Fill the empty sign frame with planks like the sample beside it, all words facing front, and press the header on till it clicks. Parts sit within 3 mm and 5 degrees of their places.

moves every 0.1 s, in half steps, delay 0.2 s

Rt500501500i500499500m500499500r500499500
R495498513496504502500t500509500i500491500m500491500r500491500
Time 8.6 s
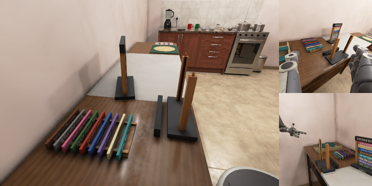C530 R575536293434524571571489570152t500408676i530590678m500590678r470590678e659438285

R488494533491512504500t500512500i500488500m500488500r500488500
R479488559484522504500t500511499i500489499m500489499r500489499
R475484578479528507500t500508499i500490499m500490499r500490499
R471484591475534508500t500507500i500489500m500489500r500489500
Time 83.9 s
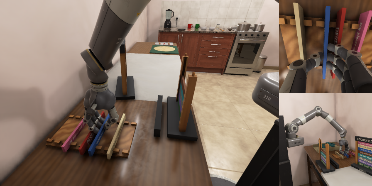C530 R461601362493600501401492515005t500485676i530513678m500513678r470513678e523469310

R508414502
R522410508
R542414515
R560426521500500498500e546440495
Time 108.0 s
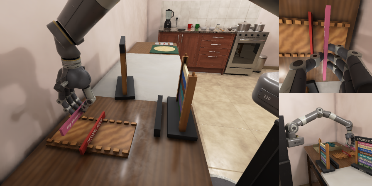C530 R443579367492600501402492516005t500485675i530513678m500513678r470513678e522470315

R590446521e546430483
R590446521
R590446521502500496500
R590446523
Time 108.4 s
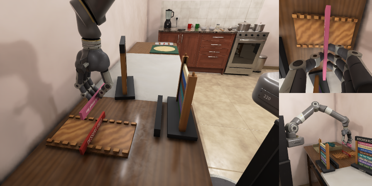C530 R462567372492600502402492516005t500485675i530513678m500513678r470513678e534452313

R590446521
R590446521502500498500
R590446521e566446497
R590446521
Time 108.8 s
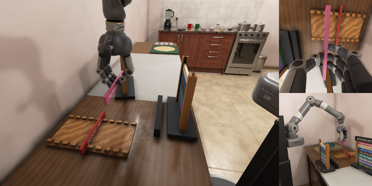C530 R482555377493600504402492516005t500485675i530513678m500513678r470513678e548437313

R590446521502500496500
R590444523
R590444523
R590446523502502498500
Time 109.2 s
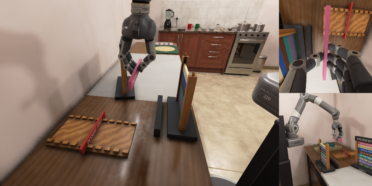C530 R502543381493600505402492516005t500485675i530513678m500513678r470513678e565426314

R584452521e592464519
R580456519502500496500
R568468517
R554482515
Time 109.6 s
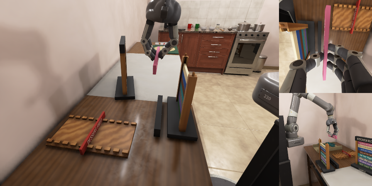C530 R521532386493600506402492516005t500485675i530513678m500513678r470513678e588417320

R544490513
R542494511e589500571
R544492513502500498500e579506555
R558494515e585512545
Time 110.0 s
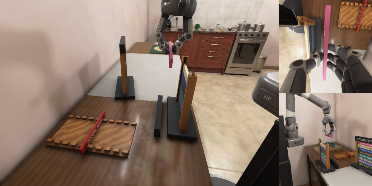C530 R532529389494600506402493516005t500485675i530513678m500513678r470513678e609415335

R578502517502500498500e597516538
R576512517e570512513
R552522513e524502488
R522520504e498496484
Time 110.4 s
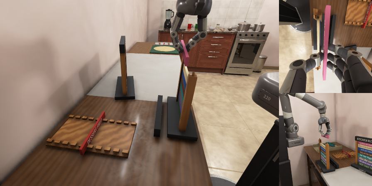C530 R547530393494600507402493516005t500485675i530513678m500513678r470513678e628418343

Re494496492
R502502500
hold
hold
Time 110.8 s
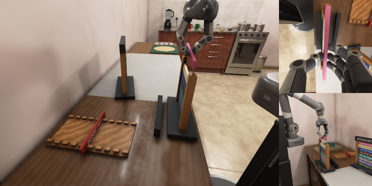C530 R550532393495600507401494516005t500485675i530513678m500513678r470513678e627418341

R500508500502500502500e498498494
R502520500502500506500e494496486
R502524500502500506500e486494484
R502518500e480494486
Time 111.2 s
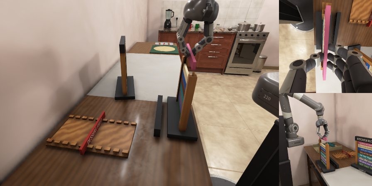C530 R550535393493599508402492516005t500485675i530513678m500513678r470513678e626417339

R500514498e482496490
R500508496e488498492
R500504494e492498492
R500502496e490498492
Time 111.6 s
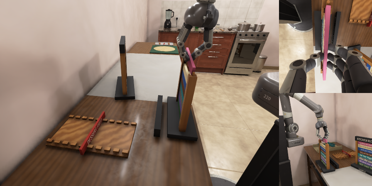C530 R550538393492599509402491516005t500485675i530513678m500513678r470513677e623416337

R500506498496500500500e482498494
R500510500492500500500e474498494
R500512500492500502500e470496494
R500512500494500502500e468496496
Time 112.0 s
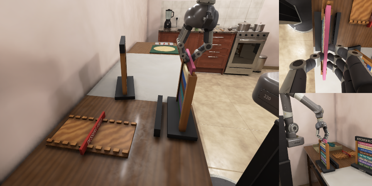C530 R550539393492599506402491516005t500485675i530513677m500513678r470513677e619416335

R500518500494500500500e462496493
R500524502496500500500e452498489
R500528500t500511496m500491497
R500526500t500510496i500494498m500492497
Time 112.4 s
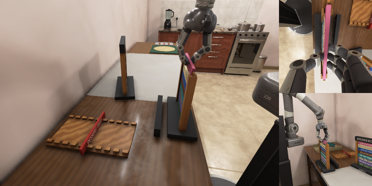C530 R550543393491600502402491517005t500485675i530513677m500513678r470513677e610415333

R500516500t500504498i500497499m500497499r500497499
Rt500500499i500501500m500501500r500501500
Rt500499500i500502500m500502500r500502500
Rt500498500i500503500m500503500r500503500
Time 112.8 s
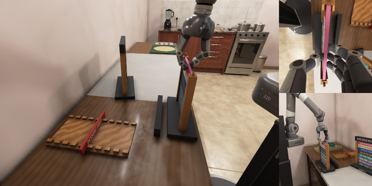C530 R550547393491600502402491517007t500484675i530514678m500513678r470514677e602415331

Rt500498500r500503500
Rm500502500r500502500
Rt500498500i500501500m500502500
Ri500502500m500502500r500501500
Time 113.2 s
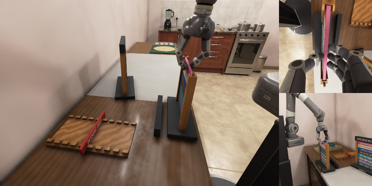C530 R550547393491600502402491517012t500482675i530516678m500517678r470517678e602415331

hold
Rt500499500
hold
Rr500501500
hold
R500484500
R500462500t500497500i500502500m500502500r500502500
R486440500t500489500i500510500m500510500r500510500
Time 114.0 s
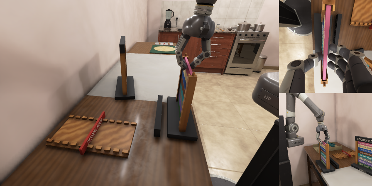C530 R550546393491600502402491517015t500480675i530518678m500518678r470518678e605415332

R466430497500500498500m500510500
R442448495500500496500
R428480493498500494500
R422498493498500494500
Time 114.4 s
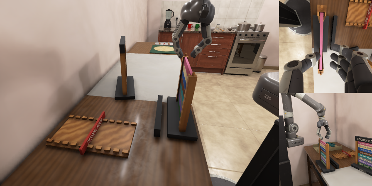C530 R544533393492600502402491517034t500470675i530527678m500527678r470527678e613415334

R416508493498500494500e371512458
R414520493498500496500e378522474
R430550495498500496500e392528486
R454580495e406532495
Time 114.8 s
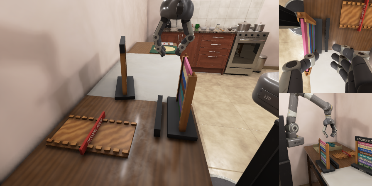C530 R525534391497600501401497517036t500469675i530528678m500528678r470528678e585418326

R482596496e422530501
R504602498e436530509
R514604500
R514606500
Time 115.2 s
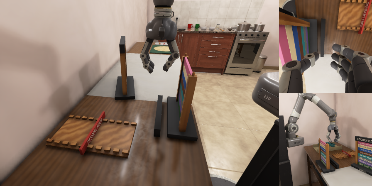C530 R519554390499600500401499517036t500469675i530528678m500529678r470528678e565425326

R514604498
R514598498
R512582498
R510562498
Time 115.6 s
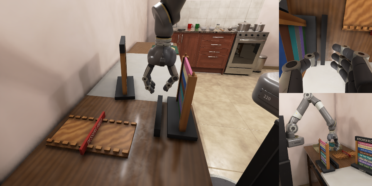C530 R522578390499600500401499517036t500469675i530528678m500529678r470528678e552434332

R508536498
R504512500
hold
R500500500500500500500
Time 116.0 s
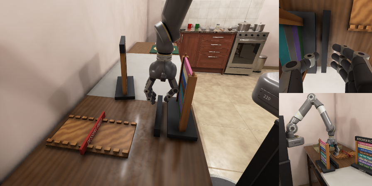C530 R523587390498600500401498517036t500469675i530528678m500529678r470528678e548437336

hold
R500512500
R500528498
R500544500
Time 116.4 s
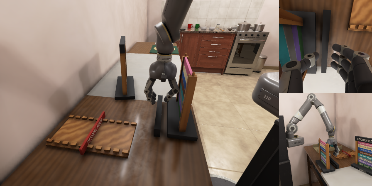C530 R523588390498600500401498517036t500469675i530528678m500529678r470528678e548438337

R498556500
R500556500e470536524
R500546500e476530518
R500534500500500500500e486520518
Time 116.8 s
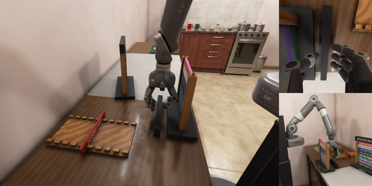C530 R523599390498600500401498517036t500469675i530528678m500529678r470528678e542445342

R502524500e492514518
R500514500
R500506500
hold
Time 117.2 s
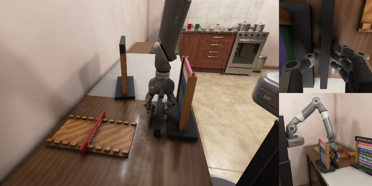C530 R523605390499600500401499517036t500469675i530528678m500529678r470528678e539449345

Rt500501500i500499500m500499500r500499500
Rt500504500i500496500m500495500r500496500
hold
Rt500504500i500496500m500495500r500496500
Rt500504500i500496500m500495500r500496500
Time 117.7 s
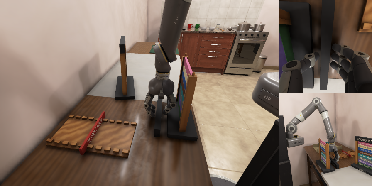C530 R523605390498600500401498517032t500471675i530526678m500526678r470526678e539449346

Rt500504500i500496500m500495500r500496500
Rt500504500i500496500m500495500r500496500
Rt500499500i500496500m500500499r500496500
Rt500501500i500499500m500498500r500499500
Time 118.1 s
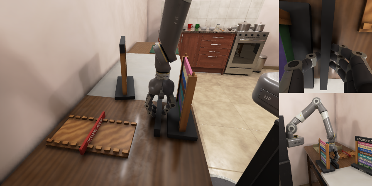C530 R523605390498600500401498517023t500475676i530521678m500521678r470521678e539449346

Rt500514495i500494498m500492497r500494498
Rt500527488i500488495m500486495r500488495
Rt500532485i500484494m500483494r500484494
Ri500484494m500483493
Rm500482493r500484494
